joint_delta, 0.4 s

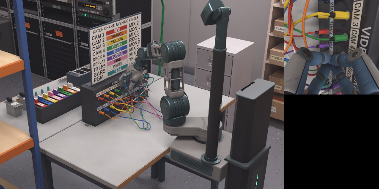R joints -38 67 1 116 -19 35 28, 605 -15 1027, 50 3 -86, 65 -67 35, 3, tips 0 -14 155, 9 0 153, 0 8 153, -16 0 156. Torso joints 577. Base. Camera -863 1605 2016, 58 -69 -43, -77 -64 0

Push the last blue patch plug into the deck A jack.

R498500504506499469498497t500519488i476500483m500476483r531500479 B500500500
